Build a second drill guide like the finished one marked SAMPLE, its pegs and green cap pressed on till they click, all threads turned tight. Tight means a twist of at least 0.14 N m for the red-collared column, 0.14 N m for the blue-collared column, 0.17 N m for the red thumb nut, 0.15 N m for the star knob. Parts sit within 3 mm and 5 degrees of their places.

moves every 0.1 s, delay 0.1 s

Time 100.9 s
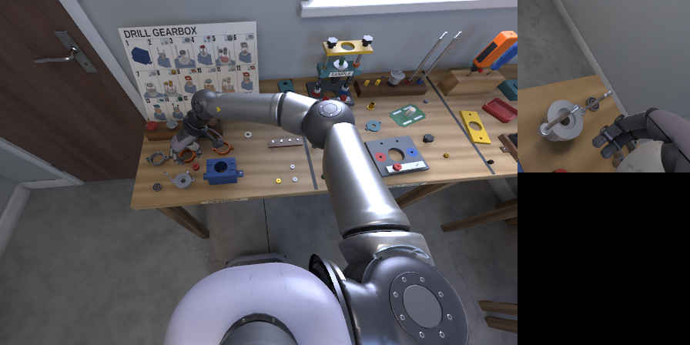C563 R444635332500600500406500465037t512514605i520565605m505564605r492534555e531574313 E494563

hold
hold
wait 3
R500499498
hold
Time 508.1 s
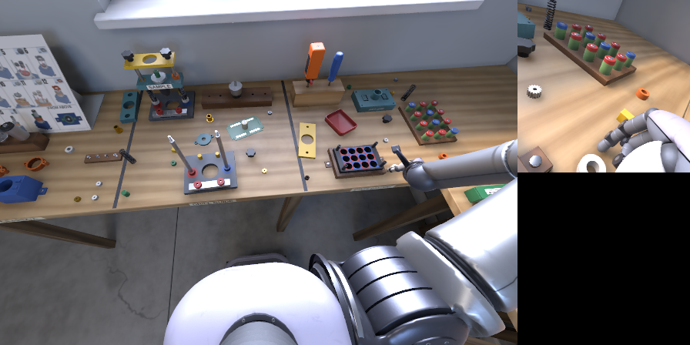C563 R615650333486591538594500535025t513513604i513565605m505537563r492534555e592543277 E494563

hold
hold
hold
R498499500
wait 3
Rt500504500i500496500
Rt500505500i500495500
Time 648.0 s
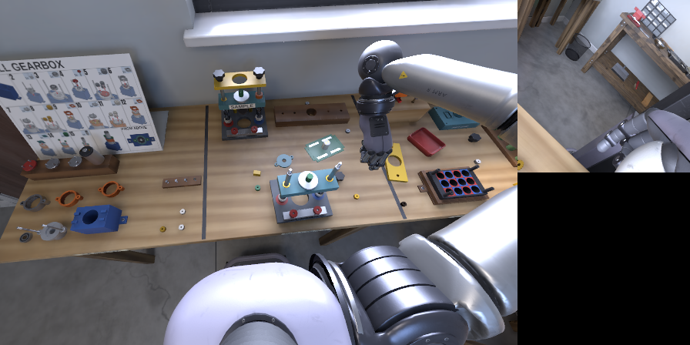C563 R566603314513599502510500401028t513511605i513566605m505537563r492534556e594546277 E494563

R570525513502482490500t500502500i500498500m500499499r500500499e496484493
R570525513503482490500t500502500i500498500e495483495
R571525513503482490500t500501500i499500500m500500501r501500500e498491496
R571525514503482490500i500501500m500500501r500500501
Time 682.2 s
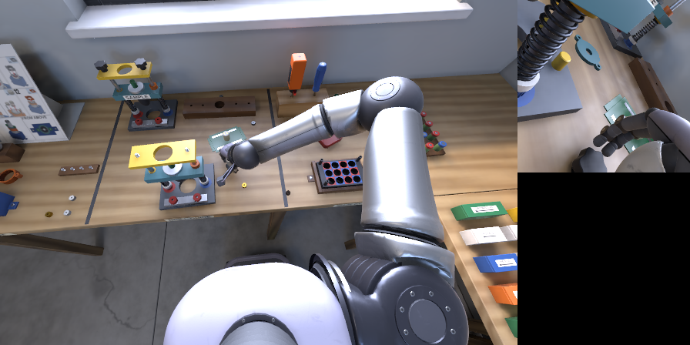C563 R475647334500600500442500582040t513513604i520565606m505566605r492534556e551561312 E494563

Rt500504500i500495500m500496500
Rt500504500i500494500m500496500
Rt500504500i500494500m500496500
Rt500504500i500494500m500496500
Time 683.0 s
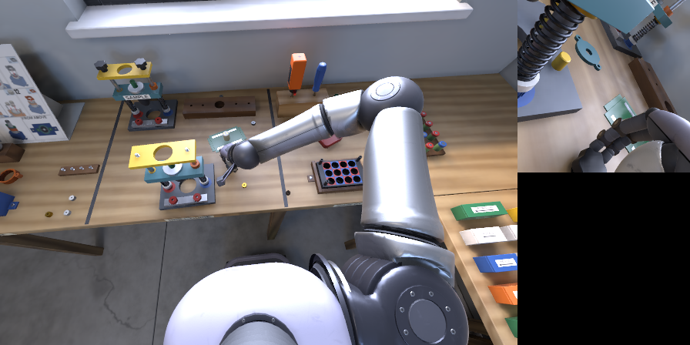C563 R475647334500600500442500582029t513516605i520558606m505558606r492534556e551561312 E494563

R500497499500499500500r500500497
R500486499
R500471499500497500500t501507499m500498499e507480495
R499453499500493500500r500500498e510465490
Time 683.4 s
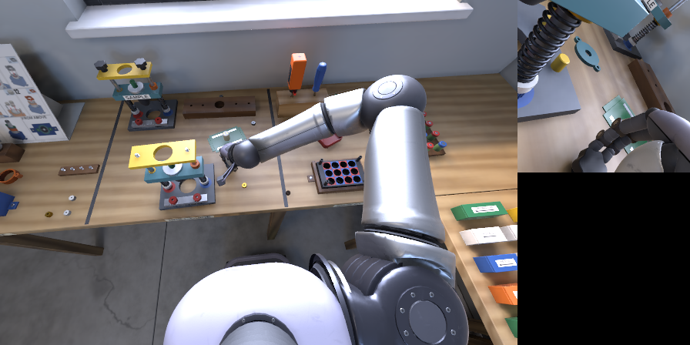C563 R475645333500600500442500581027t512518605i521557606m505558605r492534553e551560312 E494563

R498439497500487500500r500500498e512452484
R497430494500482500500e512445479
R495427490500479500500i499495499r500501498e511445475
R493427486500477500500t502508499e512450473
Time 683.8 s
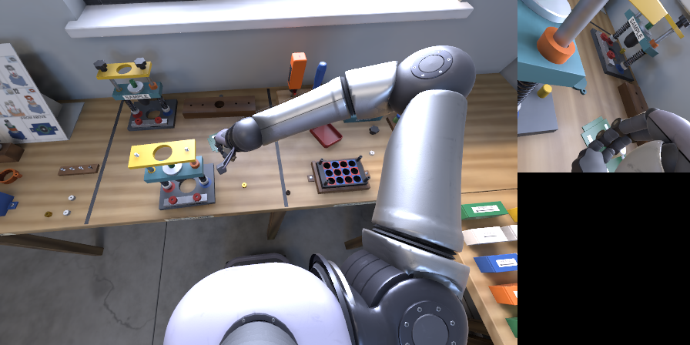C563 R474627333500600500431500572027t512517605i521557606m505558605r492534551e554547308 E494563

R491429481500476500500e513461474
R489431475500476500500t502509498r500501499
R487434470500477500500i499494498m500498499r500501499
R486438467500479500500
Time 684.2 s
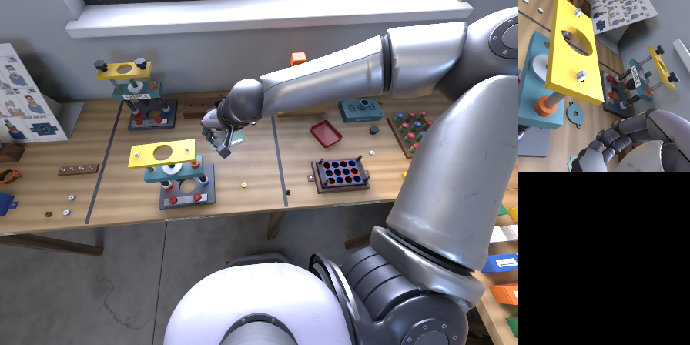C563 R472604327500600500415500553027t513518605i521557606m505558605r492535550e559533300 E494563

R486445467500483500500r500500499
R490462476500489500500
R494479486
R497492494
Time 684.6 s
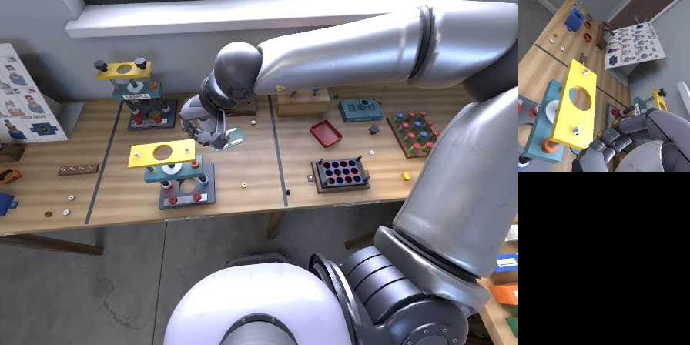C563 R468588318500600501407500537027t513518604i521557605m505558605r492536549e561529296 E494563

hold
hold
hold
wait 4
B502503505
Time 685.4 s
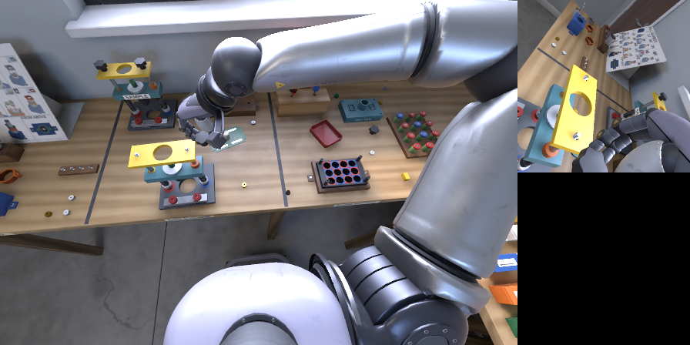C563 R468587317500600500407500536027t513518604i521557605m505558605r492535548e562529296 E494563

B506510518
R498501500 B512519536
B516527551
B519531558
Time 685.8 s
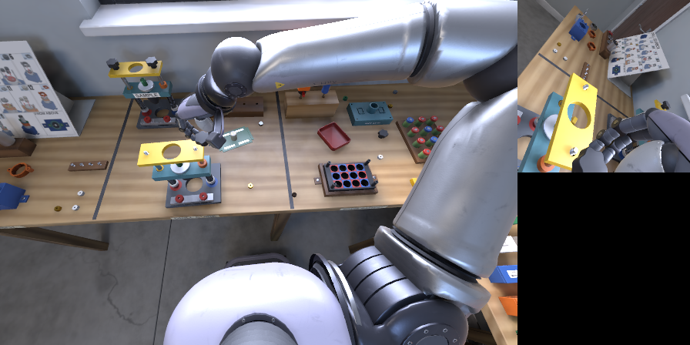C562 R467587317500600501407499536027t513518604i521557605m505558605r492535548e559529297 E494563

B518531557
R500499499 B515525548
B510516532
B504506513
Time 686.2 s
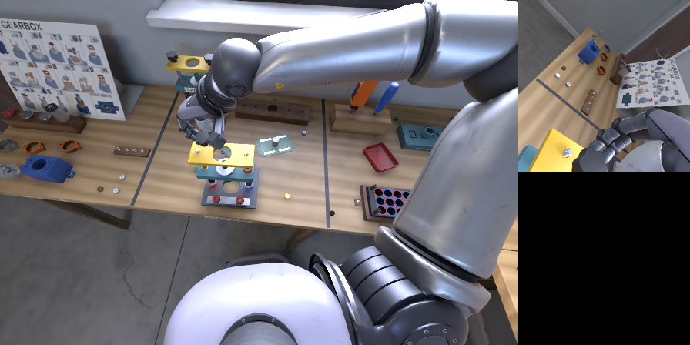C563 R468588317501600500407501536027t513518604i521557605m505558605r492535548e563529295 E494563

hold
hold
hold
hold
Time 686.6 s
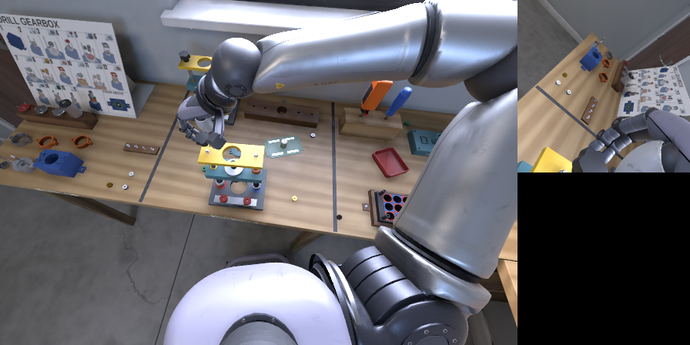C563 R468587317500600500407500536027t513518604i521557605m505558605r492535548e561529296 E494563

hold
hold
hold
R499506498
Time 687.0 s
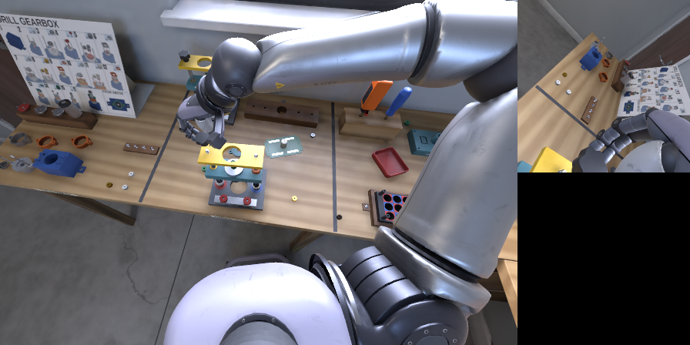C563 R468587317500600500407500536027t513518604i521557605m505558605r492535548e562529296 E494563

R498512498500499500500
R498513498
hold
hold
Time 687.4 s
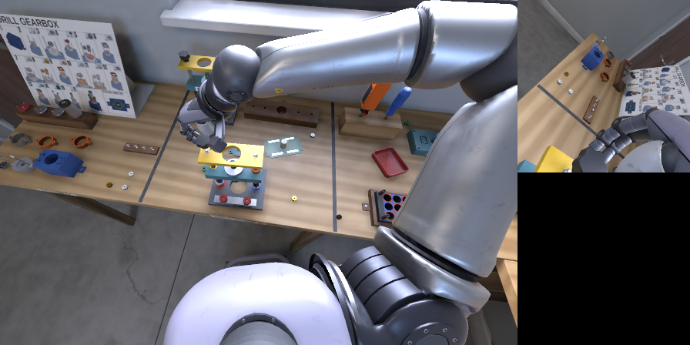C563 R467590317500600500407500536027t513518604i521557605m505558605r492535548e561530297 E494563

hold
hold
R499501500
R498503500499500500500
R498505500
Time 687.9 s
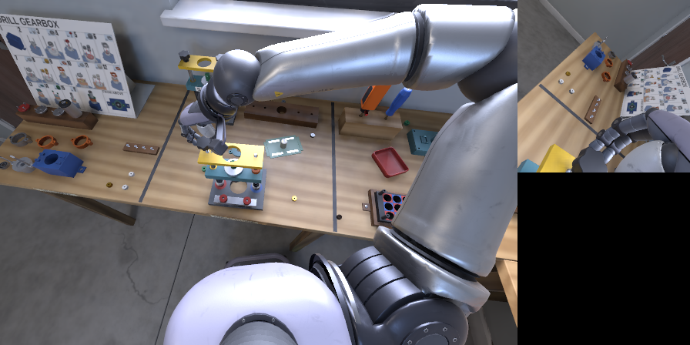C563 R467591317500600500406500535027t513518604i521557605m505558605r492535548e561530297 E494563

R498507500
R499508500499500500500
R499508499
hold
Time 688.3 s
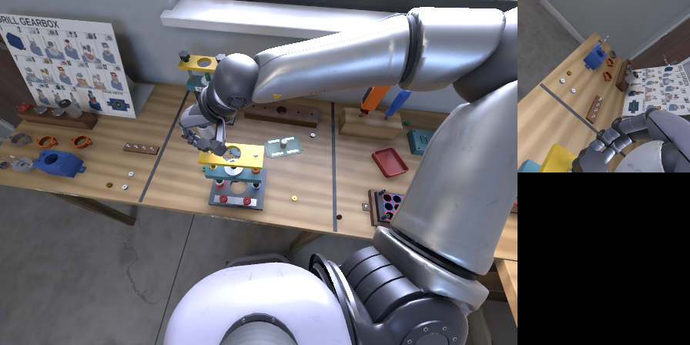C563 R467593317500600499406500535027t513518604i521557605m505558605r492535548e560531298 E494563

R499503499
hold
hold
R499500500500515499500t501510498i498493499m500498500
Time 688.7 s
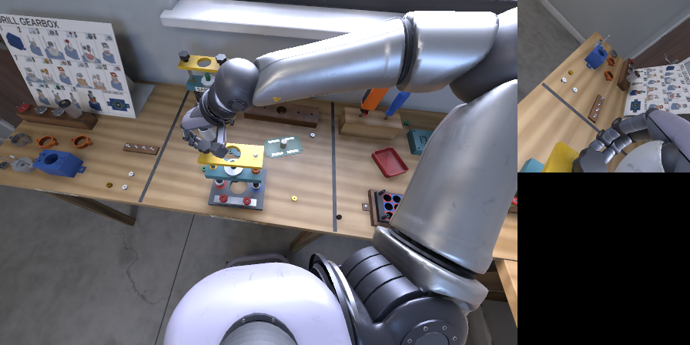C563 R467594317500600499406500535027t513518604i521557605m505557604r492535548e560531298 E494563

R499500500500530499500t501514497i498491498m500496499r500500499
R499500499500546499500
R499500499500556500500t502514497r500501499
R500500500500565501500
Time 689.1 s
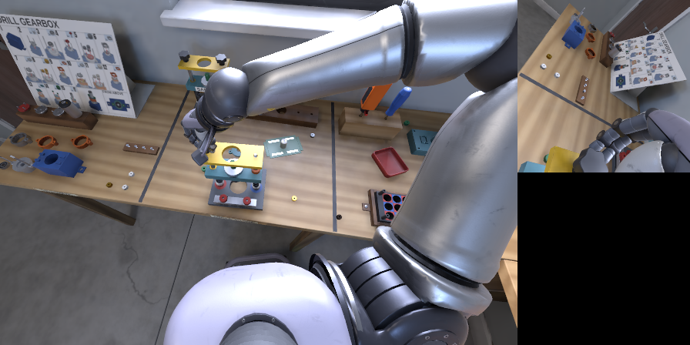C563 R467594317501600498422502563026t512518604i520557606m505557605r492536548e555524294 E494563

R500500500501572501500
R500500500501576500500
R500500500502578500500
R500500500501579500500
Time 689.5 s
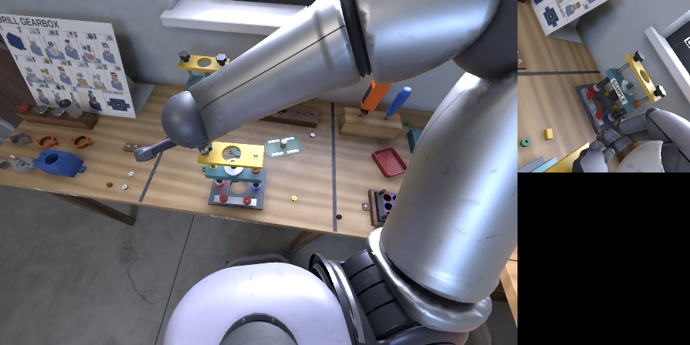C563 R467594317499600498488502599026t512518604i520557606m505557605r492536547e538512285 E494563

R500500499501579500500e435506488
R500500499501579500500e444516500
R499500499500579500500e454525511
R499500499500579500500e466533524
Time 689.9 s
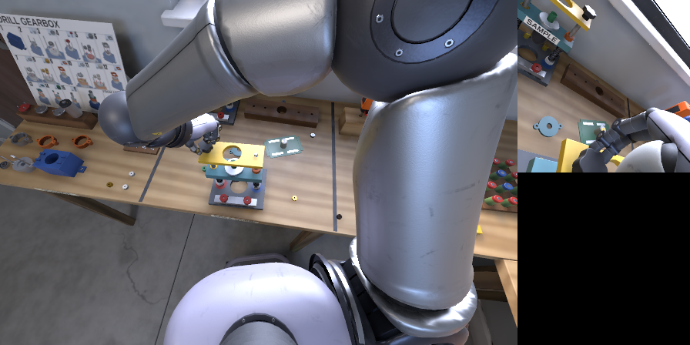C563 R468594318498600501568501573026t512518604i520556606m505557605r492536547e518513282 E494563

R499500499499579500500e477538531
R499500499499579500500e485538531
R499500499499579500500e495538533
R499500499499579500500e506536534
